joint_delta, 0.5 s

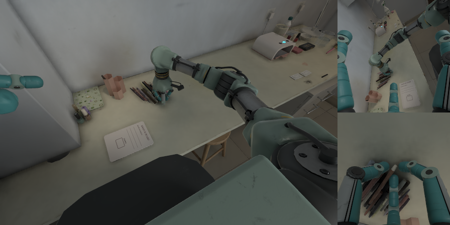R joints 63 34 -61 77 105 -119 -21, 575 -257 15, 0 0 -100, -12 99 0, 19, tips 0 -18 147, 16 9 146, -15 9 146. L joints 74 25 -7 133 -101 100 -100, 301 43 493, 1 -96 -27, -100 -1 -2, 142, tips 0 82 147, 71 -41 147, -71 -41 147. Torso joints 303. Head -28 51. Camera 93 -35 572, 55 -29 -78, -46 -89 0

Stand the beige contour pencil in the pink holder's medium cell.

R503494501486496501492491t500506500i495498500m504498500
